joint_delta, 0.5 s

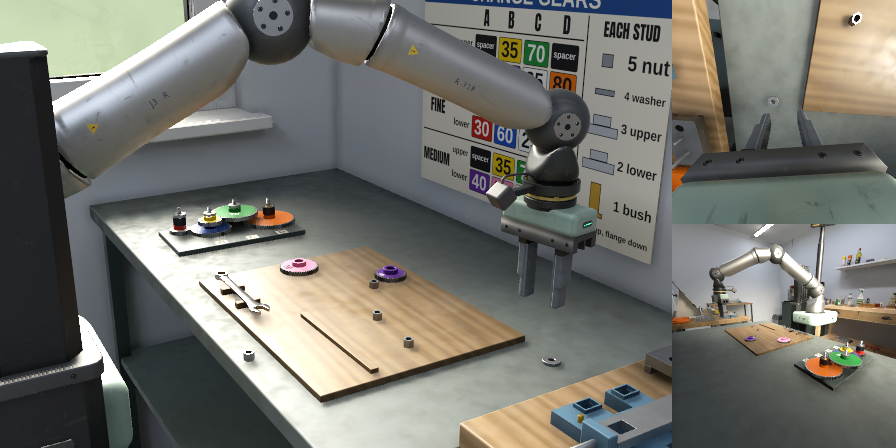R joints 103 53 -10 64 9 64 -33, -163 -630 93, 1 1 -100, 98 18 1, 38. Torso joints 512. Base. Camera -875 54 506, 84 -45 -32, -48 -88 -1

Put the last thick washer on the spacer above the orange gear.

R520555503474506469483500
